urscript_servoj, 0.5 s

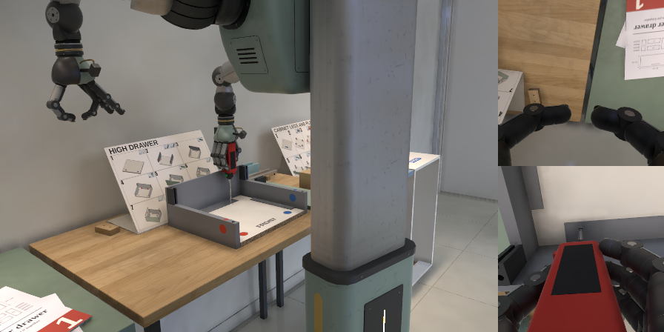R joints 82 16 -113 51 -65 9 26, 647 -187 162, 0 0 -100, -23 97 0, 36, tips 0 -28 144, 23 25 146, 0 26 146, -23 20 146. L joints 130 66 -126 122 -82 13 67, 431 360 400, 1 -1 -100, -27 96 -1, 16, tips 0 18 129, 23 -103 129, 0 -16 130, -23 -103 129. Torso joints 911. Base. Camera -609 611 521, 79 -56 -24, -59 -81 -4
servoj([1.4271, 0.2731, -1.9708, 0.8914, -1.1349, 0.1586, 0.4482]) # right
rq_move(183) # right
set_thumb([0.000, -0.028, 0.144]) # right
set_index([0.023, 0.025, 0.146]) # right
set_middle([0.000, 0.026, 0.146]) # right
set_ring([-0.023, 0.020, 0.146]) # right
servoj([2.2709, 1.1572, -2.2057, 2.1278, -1.4351, 0.2266, 1.1756]) # left
rq_move(222) # left
set_thumb([0.000, 0.018, 0.129]) # left
set_index([0.023, -0.103, 0.129]) # left
set_middle([0.000, -0.016, 0.130]) # left
set_ring([-0.023, -0.103, 0.129]) # left
set_torso([0.911])
set_base([0.000, 0.000, 0.0000])

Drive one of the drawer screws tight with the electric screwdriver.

servoj([1.4214, 0.2700, -1.9743, 0.8858, -1.1317, 0.1577, 0.4466]) # right
rq_move(212) # right
set_thumb([0.000, 0.000, 0.133]) # right
set_index([0.023, 0.010, 0.142]) # right
set_middle([0.000, 0.008, 0.140]) # right
set_ring([-0.023, 0.007, 0.142]) # right
servoj([2.2705, 1.1556, -2.2054, 2.1264, -1.4350, 0.2274, 1.1755]) # left
rq_move(221) # left
set_base([0.000, 0.000, -0.0002])
